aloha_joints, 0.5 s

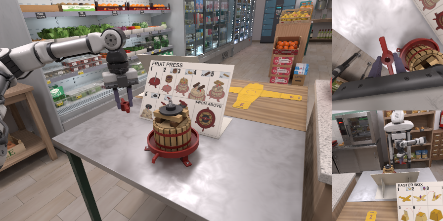R joints -64 104 75 116 71 97 -113, 651 28 182, -1 1 -100, 85 -53 -1, 32. Torso joints 576. Camera 241 -484 449, 71 56 -43, 59 -80 -7
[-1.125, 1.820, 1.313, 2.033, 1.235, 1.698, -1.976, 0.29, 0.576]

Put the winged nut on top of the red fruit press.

[-0.740, 1.908, 1.322, 1.751, 1.186, 1.751, -1.959, 0.16, 0.577]
